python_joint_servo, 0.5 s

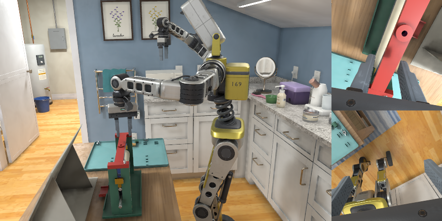R joints 125 50 -87 98 -62 115 -125, 380 -238 482, 0 0 -100, 0 -100 0, 110. L joints 82 88 -79 104 -90 93 -46, 365 460 247, 1 0 -100, 88 47 1, 36. Torso joints 467. Base. Camera -62 1388 635, 25 -93 -28, -97 -25 -2
right.servo_j([2.176, 0.875, -1.516, 1.712, -1.077, 2.010, -2.182])
right.gripper.move(0.110)
left.servo_j([1.429, 1.531, -1.376, 1.808, -1.567, 1.619, -0.807])
left.gripper.move(0.036)
torso.move(0.467)
base.move(0.000, 0.000, 0.000)

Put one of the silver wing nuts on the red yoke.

left.servo_j([1.466, 1.295, -1.390, 1.999, -1.566, 1.655, -0.003])
left.gripper.move(0.025)
